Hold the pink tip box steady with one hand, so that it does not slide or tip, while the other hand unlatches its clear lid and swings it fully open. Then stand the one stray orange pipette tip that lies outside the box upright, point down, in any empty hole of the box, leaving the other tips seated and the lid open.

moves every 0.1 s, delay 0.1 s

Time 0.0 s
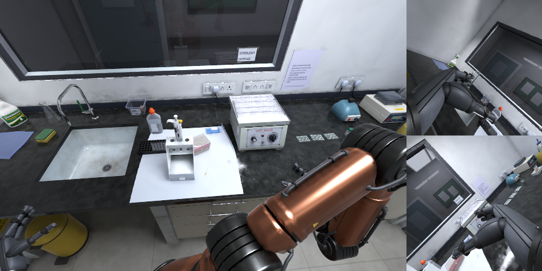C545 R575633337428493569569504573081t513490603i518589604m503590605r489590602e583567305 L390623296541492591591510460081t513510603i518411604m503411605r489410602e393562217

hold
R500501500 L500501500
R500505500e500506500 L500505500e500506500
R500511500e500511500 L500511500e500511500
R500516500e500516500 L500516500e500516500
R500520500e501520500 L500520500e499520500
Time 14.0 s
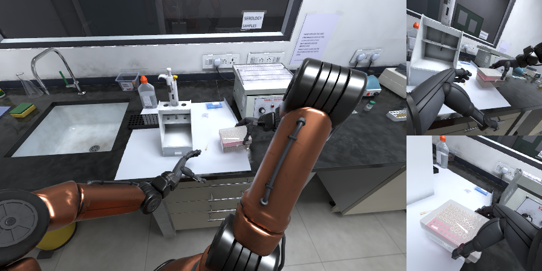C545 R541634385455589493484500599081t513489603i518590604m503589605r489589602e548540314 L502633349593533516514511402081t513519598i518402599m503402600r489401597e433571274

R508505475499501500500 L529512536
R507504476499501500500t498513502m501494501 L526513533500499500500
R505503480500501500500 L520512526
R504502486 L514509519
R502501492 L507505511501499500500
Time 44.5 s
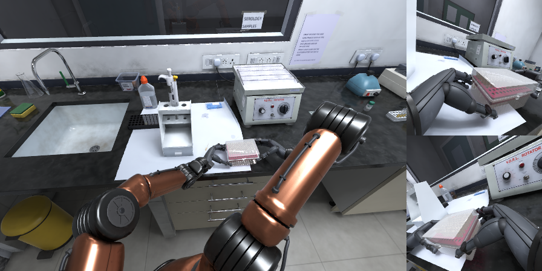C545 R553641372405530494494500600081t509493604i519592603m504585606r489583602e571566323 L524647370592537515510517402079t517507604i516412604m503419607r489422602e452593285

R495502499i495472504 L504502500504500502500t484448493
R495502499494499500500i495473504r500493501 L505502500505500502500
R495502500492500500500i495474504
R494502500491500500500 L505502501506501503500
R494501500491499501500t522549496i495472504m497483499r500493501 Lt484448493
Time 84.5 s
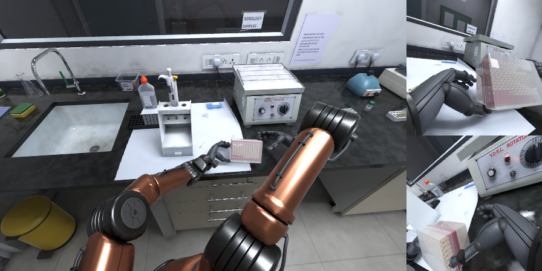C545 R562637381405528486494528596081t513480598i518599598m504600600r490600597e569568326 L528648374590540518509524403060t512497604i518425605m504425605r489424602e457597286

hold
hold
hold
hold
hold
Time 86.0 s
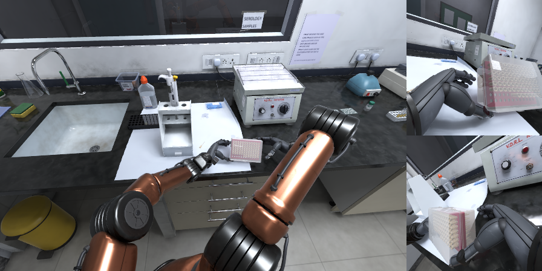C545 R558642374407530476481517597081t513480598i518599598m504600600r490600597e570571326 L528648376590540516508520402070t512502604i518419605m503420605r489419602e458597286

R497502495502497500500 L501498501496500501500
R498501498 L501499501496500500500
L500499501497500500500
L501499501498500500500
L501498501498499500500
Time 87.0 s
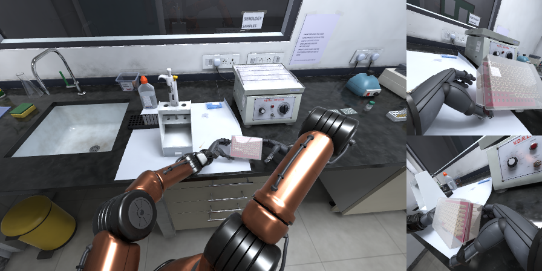C545 R557644372408530474477514596081t513480598i517600598m504600600r490600597e571572326 L528647377590542513509512401071t512503605i518419605m503420605r489419602e460595286

hold
Ri500498500
hold
hold
hold
Ri500501500 Lt501500500
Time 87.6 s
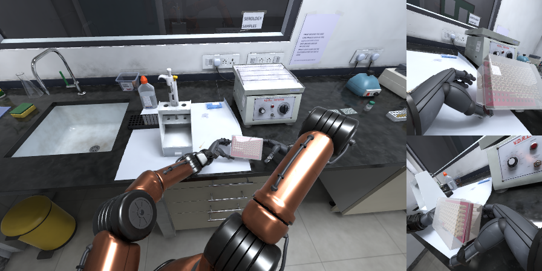C545 R556644372408530473477514596081t513480598i518599598m504600600r490600597e571572326 L528647377590542513509512401069t513501604i518419605m503420605r489419602e460596286

Lt501501500
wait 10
Lt501500501
hold
hold
Ri501500500
Lt501498500
hold
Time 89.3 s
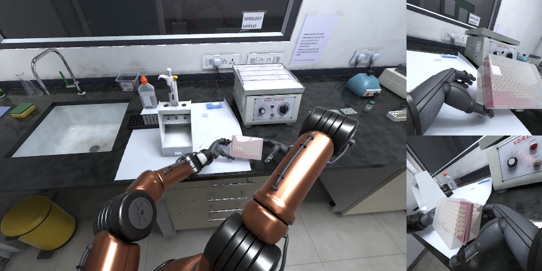C545 R557644372408530474477514596081t513480598i518599598m504600600r490600597e571572326 L528647377590542513509512401071t513503605i518419605m503420605r489419602e460596286

hold
Lt501499499
hold
hold
hold
Ri499500500 Lt500501500
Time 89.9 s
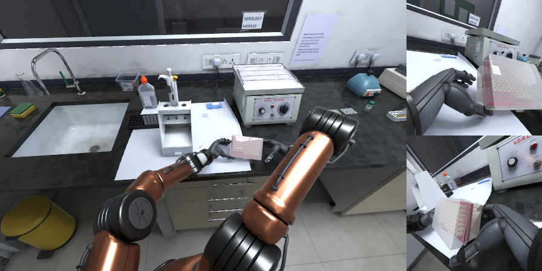C545 R556644372408530473477514596081t513480598i518599598m504600600r490600597e571572326 L528647377590542513509512401069t513501604i518419605m503420605r489419602e460596286

hold
hold
hold
hold
L500499501t500507500i500494500m500493500r500493500
R500500501501500500500 L500499503t500519494i500484495m500482496r500483495
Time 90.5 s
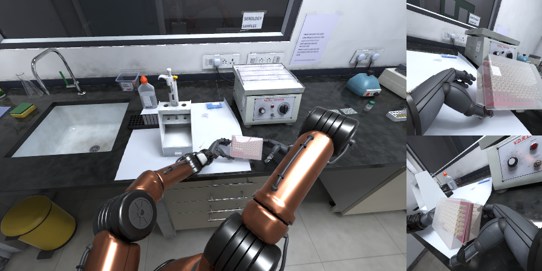C545 R556644372409530473477514596081t513479598i517599598m504600600r490600597e571572326 L528647377590542513509512401071t513502604i518419605m503420605r489419602e460596286

R501500502 L500498504t500520491i500485494
R501500502501500500500i501499501 L500498504t500516490i500491495
R500500503502500499500 L500499503t501506496i500495497m500497498
R500501504i501500500 L501499503t500498501
R500501504501500500500 L501500503t500495503i500497497
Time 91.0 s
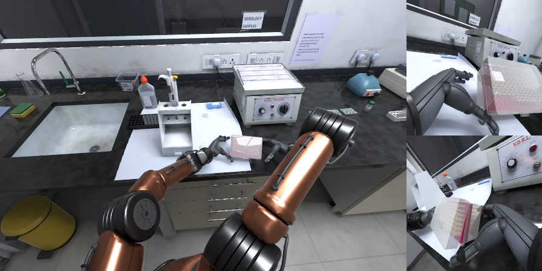C545 R557644373409531474477512597081t513479598i518599599m504600600r490600597e571573326 L528647379590542513509512401081t512524595i518406602m503402601r489403597e462597286

R501501504502500500500 L500500503t500496502i500497497
R501500503 L500500503t500498501i500497497
R501500503501500500500 L500500503i500497497
R500500503502500500500 L500501503i500497497
R500501503 L500500504i500497497
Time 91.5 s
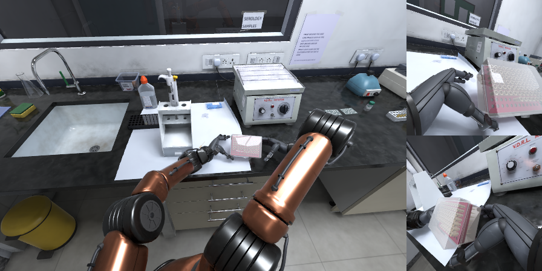C545 R557645376409532475477509597081t513479598i518599598m504600600r490600597e571575327 L529647381590542513509512401081t512519599i517406602m503403601r489402597e465599286

R501501503501500500500 L500500503i500497497
R501501503501500500500 L500500502i500497497
R500500503502500500500 L500500502i500497497
R500500503 L500500502
R501500503 L500500502i501497497
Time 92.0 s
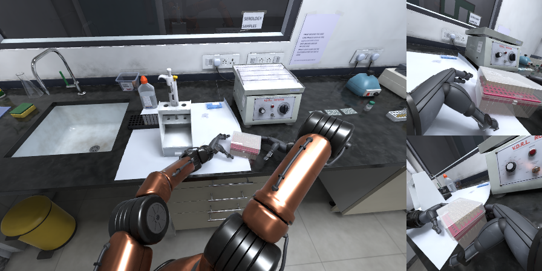C545 R557645378409533476477506597081t513479598i518599598m504600600r490600597e572576328 L529647383590542513509512401081t513519599i517406602m503403601r489402597e467601286

R500500503501500499500 L500499502i501497497
R500500503 L500499502i501497497
R500499502 L500500502i500497497
R500500502 Li500497497
R500500503 L499499501i500497497
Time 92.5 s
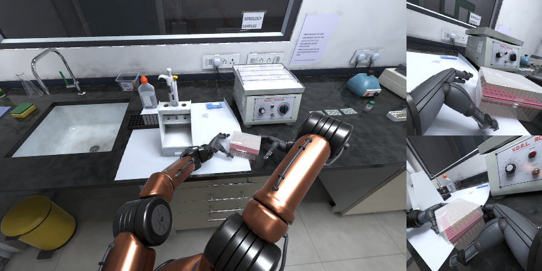C545 R558646379409534476477506597081t513479598i518599598m504600600r490600597e571577328 L529647384590542513509512401081t513519599i518406602m503403601r489402597e468602286

R500500503 Li500497497
R501499503 L500500500i500497497
R501499503 Li500497497
R500500504 Li500497497
R500500503 Li500497497
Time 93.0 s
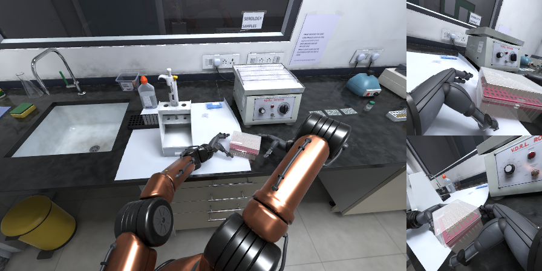C545 R558646381409534476477506597081t513479598i518599598m504600600r490600597e571578329 L529647384590542513509512401081t513519599i517406602m503403601r489402597e468603286

R500499502 Li500497497
R500499501 Li500497497
hold
Li501497497
Li501497497
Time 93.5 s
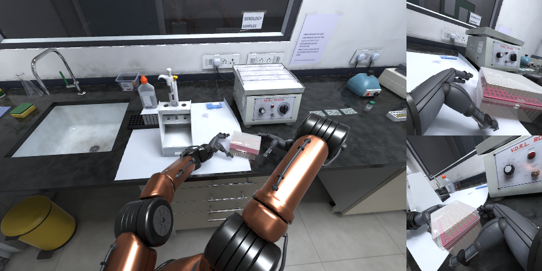C545 R558646382409534476477506597081t513479598i518599598m504600600r490600597e571579329 L529647384590542513509512401081t513519599i517406602m503403601r489402597e468603286

Li501497497
Li500497497
Li500497497
Li500497497
Li500497497
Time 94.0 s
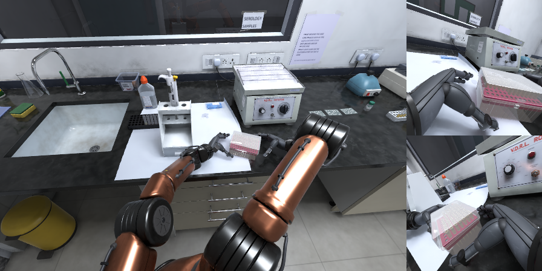C545 R558646382409534476477506597081t513479598i518599598m504600600r490600597e571579329 L529647384590542513509512401081t513519599i518406602m503403601r489402597e468603286

Li500497497
Li500497497
Li500497497
Li500497497
Li500497497
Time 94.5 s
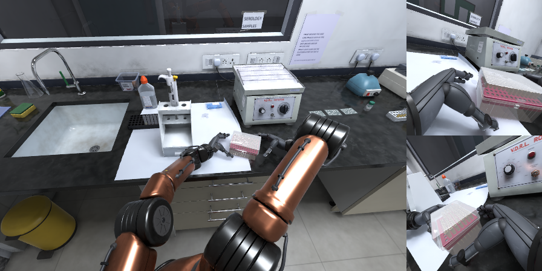C545 R558646382409534476477506597081t513479598i518599598m504600600r490600597e571579329 L529647384590542513509512401081t513519599i517406602m503403601r489402597e468603286

Li500497497
hold
Li501497497
Li501497497
Li501497497
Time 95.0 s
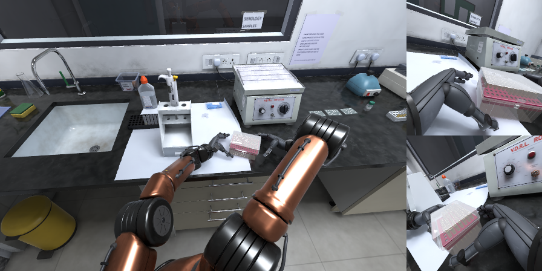C545 R558646382409534476477506597081t513479598i518599598m504600600r490600597e571579329 L529647384590542513509512401081t513519599i517406602m503403601r489402597e468603286

Li500497497
Li500497497
Li500497497
Li500497497
Li500497497
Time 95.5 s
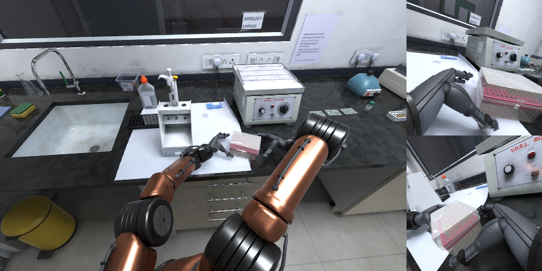C545 R558646382409534476477506597081t513479598i518599598m504600600r490600597e571579329 L529647384590542513509512401081t513519599i518406602m503403601r489402597e468603286

Li500497497
Li500497497
Li500497497
Li500497497
hold
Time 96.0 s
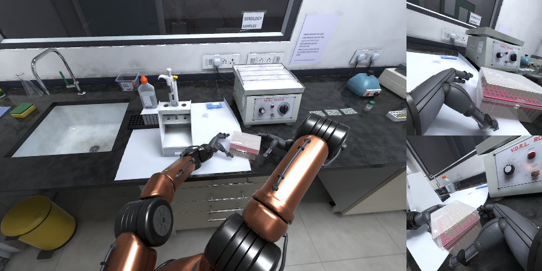C545 R558646382409534476477506597081t513479598i518599598m504600600r490600597e571579329 L529647384590542513509512401081t513519599i517406602m503403601r489402597e468603286

Li501497497
Li501497497
Li501497497
Li500497497
Li500497497
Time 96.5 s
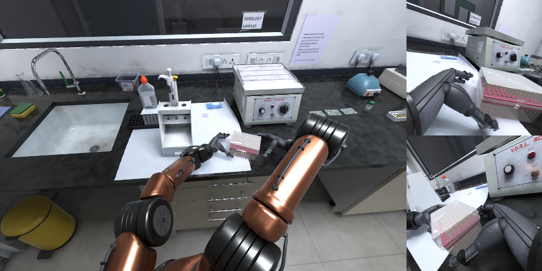C545 R558646382409534476477506597081t513479598i518599598m504600600r490600597e571579329 L529647384590542513509512401081t513519599i518406602m503403601r489402597e468603286

Li500497497
Li500497497
Li500497497
Li500497497
Li500497497
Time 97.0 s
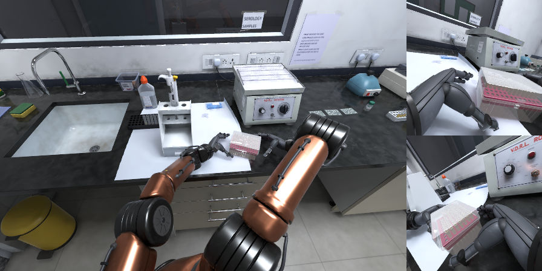C545 R558646382409534476477506597081t513479598i518599598m504600600r490600597e571579329 L529647384590542513509512401081t513519599i517406602m503403601r489402597e468603286

Li500497497
Li500497497
Li500497497
hold
Li501497497
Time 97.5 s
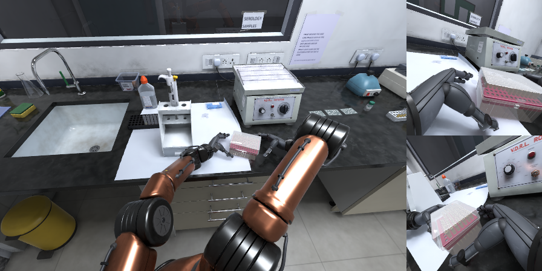C545 R558646382409534476477506597081t513479598i518599598m504600600r490600597e571579329 L529647384590542513509512401081t513519599i517406602m503403601r489402597e468603286

Li501497497
R500499499500501500500t500502500i500498501m500498501r500498501 Li501497497
R502497497500505499500t500504501i499497501 Li500497497
R503494494500510497500t500501500i500498501 Li500497497
R503492492501513496500t500504502i500498501m500498500 Li500497497
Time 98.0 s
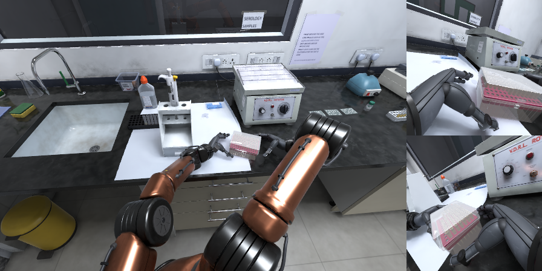C545 R558645382408534479480506598081t513481598i518598599m504599600r490599597e571577328 L529647384590542513509512401081t513519599i518406602m503403601r489402597e468603286

R503492492501513496500t500511504i500494502m500496500 Li500497497
R502493494501513496500t500519505i499490503m500494501 Li500497497
R500494495500513496500t500515504 Li500497497
R499494496500512496500t500492498i500506498m500503500 Li500497497
R498494497501512496500t500484496 Li500497497
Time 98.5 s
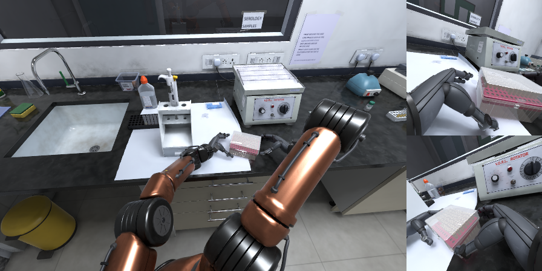C545 R559641379409542505508505600080t513498604i517588602m504592601r490598598e568561321 L529647384590542513509512401081t513519599i517406602m503403601r489402597e468603286

R497495497501513496500i501508498 Li500497497
R496495498501513496500t500493497 Li500497497
R495495499501513496500
R494496499500512496500 Li501497497
R496498499500507497500 Li501497497
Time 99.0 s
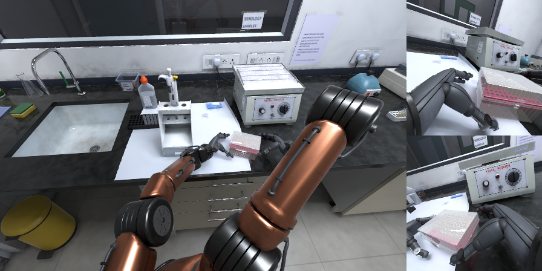C545 R558639378417549527532502595081t513482599i518598600m504597601r490598598e563551317 L529647384590542513509512401081t513519599i517406602m503403601r489402597e468603286

Li501497497
Li500497497
R500499500 Li500497497
Rt500504502i500494503m500496503r500495503 Li500497497
R500500499t500512506i500488506m500489505r500487505 Li500497497
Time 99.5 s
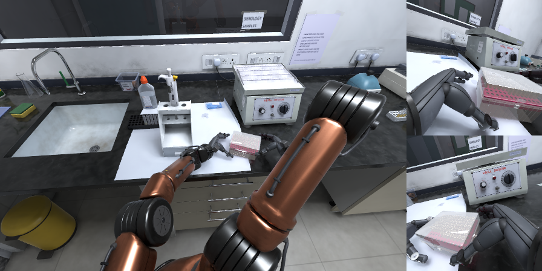C545 R557639378419550530536502593081t513481599i518597600m504597601r490598598e562551317 L529647384590542513509512401081t513519599i518406602m503403601r489402597e468603286

R501501498m500488504r500488504 Li500497497
R501500498t500504501i500497501m500499500r500494502 Li500497497
Rt500506501i498495501m500503499 Li500497497
Rt500508502i498494502m500503499 Li500497497
Rt501506502i498497501r500501500 Li500497497
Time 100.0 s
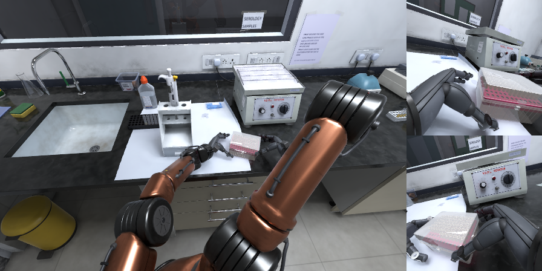C545 R557639378419550530536501593081t512486601i519592603m504591604r490587602e563551317 L529647384590542513509512401081t513519599i517406602m503403601r489402597e469603286

Li500497497
hold
Li501497497
Li501497497
Rt500506502i499494502m500498501r500497500 Li501497497
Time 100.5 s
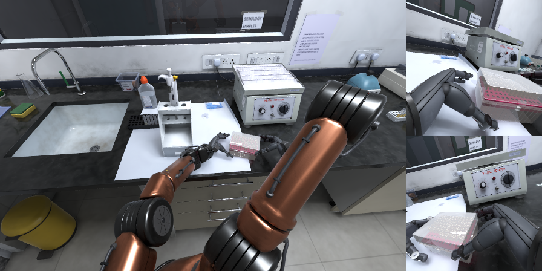C545 R557639378419550530536501593081t513489603i518591604m504591604r490588602e563551317 L529647384590542513509512401081t513519599i517406602m503403601r489402597e468603286

Rt499508502i500494502 Li500497497
Rt499513504i500490503m500493502r500493500 Li500497497
Li500497497
Rt500513503i500491502m500494500r500495500 Lt500501500i500494496m500497499r500497499
R500500499t500498500i500505499m500499500r500504500 L500499499t499505497i500489493m500495497r500495497
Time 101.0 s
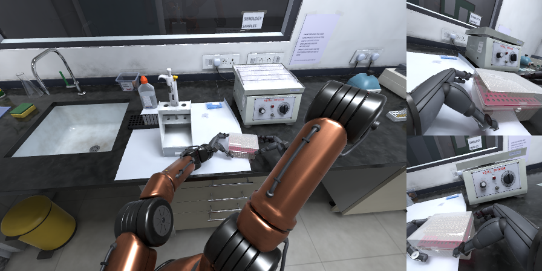C545 R557639378419550530536502593072t512498606i517580607m504585606r490581602e563551317 L529647384590542513509512401081t513519599i517406602m503403601r489402597e468603286

R500500498499500500500i500507498 L500499498i500490493m500495497
R500499498499499501500m500502500 L499499497499500499500t499503497
Ri500504499 Lt501501499
Ri500504499
Rt500499500
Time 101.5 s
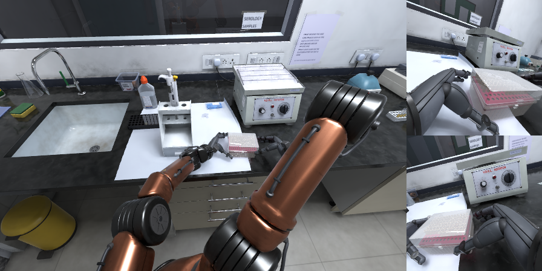C545 R557639377418550529535503594077t512494605i517584606m504585605r490586602e563551317 L528647383590541513509511401081t512523596i517398598m503397598r489397594e467601286

Ri500501500
hold
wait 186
R502499500500498500500t500490496i500512494m500513495r500513495 L500499499499500498500t501497502i501501500m500504502r500503502
R504499502500496499500t500486493i500513493m500514494 L501499499498500496500i501501500
R506500503500494499500t499488494r500511495 L502500498498500495500t500497502i500500499m500503502
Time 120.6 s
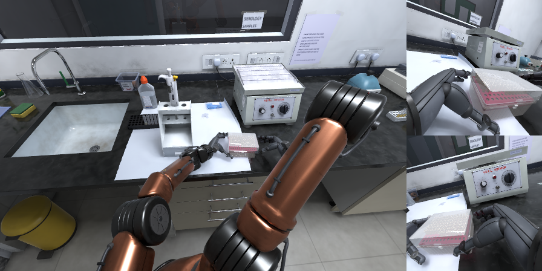C545 R558639377418550527533503594081t513489603i517590603m504591603r490592600e563551317 L529647383591540512509510401081t513522597i518400599m503399598r489399595e467602286

R506499505500492498500t500493496 L503500497497500493500i500498498
R504499506501490498500r500502499 L503500497496499492500
R501499506501489498500 L503499497497499493500
R499499506501490498500 L503499497497500494500
R496499506501491498500 L502499498498500495500
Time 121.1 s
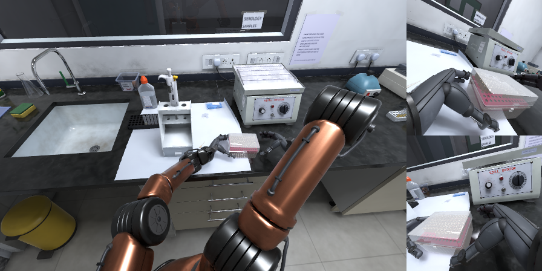C545 R560639380416553513516501599081t513480598i517598599m504599599r490600597e565555319 L530646382595529511511503401081t513520598i518402600m503401600r489400596e466604286

R495498505500493498500 L501499498499500496500
R496499503500495499500
R498499501
hold
hold
